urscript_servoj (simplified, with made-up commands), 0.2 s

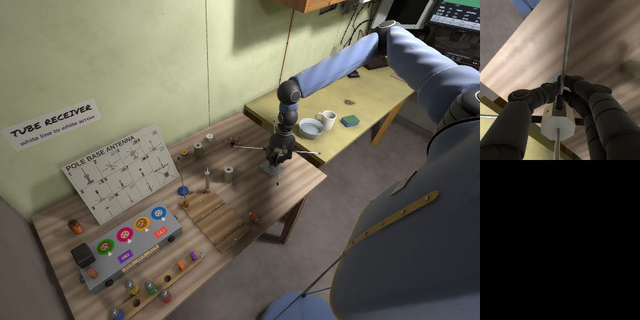R joints 84 61 -110 124 -71 -16 117, 547 -357 952, 0 -1 -100, 84 55 0, 0, tips 0 -4 174, 15 4 176, -15 7 178. Torso joints 896. Base. Camera 269 427 1837, 35 -57 -74, -81 -58 6
servoj([1.4695, 1.0728, -1.9186, 2.1557, -1.2309, -0.2871, 2.0340])
rq_move(255)
set_thumb([0.000, -0.004, 0.174])
set_index([0.015, 0.004, 0.176])
set_middle([-0.015, 0.007, 0.178])
set_torso([0.896])
set_base([0.000, 0.000, 0.0000])

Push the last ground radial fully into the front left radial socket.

servoj([1.4748, 1.0806, -1.9150, 2.1462, -1.2341, -0.2836, 2.0258])
set_thumb([0.000, 0.018, 0.161])
set_index([0.015, -0.012, 0.168])
set_middle([-0.015, -0.014, 0.167])
set_base([0.000, 0.000, 0.0001])
